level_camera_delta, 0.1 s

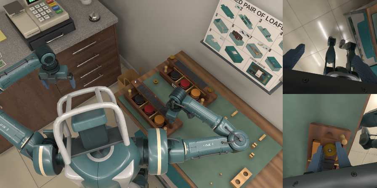R 153 1100 576, 0 100 0, -45 -1 -89, 27. L -374 910 647, 0 100 0, 100 0 1, 110. Base. Camera 1254, 0 83 55, 100 0 0

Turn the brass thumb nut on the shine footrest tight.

R500500500500514500473
